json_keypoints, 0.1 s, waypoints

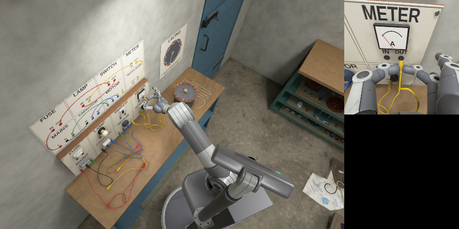R 766 162 1087, 83 48 -30, 50 -87 0, 5, tips 0 -16 159, 30 95 176, 0 12 161, -30 95 177. Base. Camera -119 443 2381, 47 -26 -85, -38 -92 7
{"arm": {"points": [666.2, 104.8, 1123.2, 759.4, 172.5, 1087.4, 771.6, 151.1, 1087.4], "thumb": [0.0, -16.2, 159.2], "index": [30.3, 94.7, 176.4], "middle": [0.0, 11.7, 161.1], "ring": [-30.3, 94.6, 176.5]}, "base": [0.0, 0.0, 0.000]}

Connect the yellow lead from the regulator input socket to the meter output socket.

{"arm": {"points": [664.3, 103.3, 1116.4, 760.4, 170.9, 1090.0, 770.5, 153.6, 1090.0], "thumb": [0.0, -5.2, 152.2], "index": [30.3, 93.6, 176.4], "middle": [0.0, -5.3, 150.1], "ring": [-30.3, 94.4, 176.6]}, "base": [0.2, 0.0, -0.001]}
